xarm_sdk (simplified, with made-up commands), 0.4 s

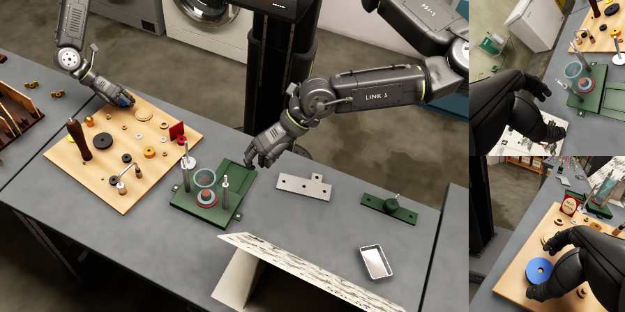R 297 -362 41, -38 7 -92, 18 98 0, 58, tips 13 4 105, 20 75 106, 6 75 105, -8 34 56, -18 33 50. L 437 168 221, 0 0 -100, -77 64 0, 50, tips 13 -8 104, 20 -71 105, 5 -71 105, -8 -34 56, -18 -33 50. Base. Camera 964 340 985, -53 -25 -81, -45 89 2
right.set_servo_cartesian([296.9, -362.1, 41.5, -180.0, -23.0, 169.7])
right.set_gripper_position(617)
right.move_thumb(12.7, 3.7, 104.8)
right.move_index(19.9, 74.7, 105.5)
right.move_middle(5.5, 75.0, 105.0)
right.move_ring(-8.4, 33.6, 55.7)
right.move_little(-18.1, 32.7, 49.8)
left.set_servo_cartesian([437.0, 168.0, 221.4, 180.0, 0.0, -129.9])
left.set_gripper_position(527)
left.move_thumb(12.7, -8.1, 104.4)
left.move_index(19.8, -70.8, 105.2)
left.move_middle(5.2, -70.6, 105.4)
left.move_ring(-8.1, -33.5, 55.6)
left.move_little(-17.7, -32.7, 50.1)
base.move(0.0, 0.0, 0.0)

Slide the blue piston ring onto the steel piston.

right.set_servo_cartesian([296.8, -362.4, 28.2, -179.7, -23.1, 169.6])
right.set_gripper_position(615)
right.move_thumb(12.8, 3.6, 104.8)
right.move_index(19.9, 74.8, 105.5)
right.move_middle(5.5, 74.6, 105.1)
right.move_ring(-8.4, 33.6, 55.8)
right.move_little(-18.0, 32.7, 49.6)
left.set_servo_cartesian([437.2, 168.0, 221.5, 180.0, 0.0, -129.9])
left.set_gripper_position(529)
left.move_thumb(12.7, -8.0, 104.4)
left.move_index(19.8, -71.0, 105.2)
left.move_middle(5.2, -70.5, 105.4)
left.move_ring(-8.2, -33.5, 55.6)
left.move_little(-17.8, -32.5, 49.3)
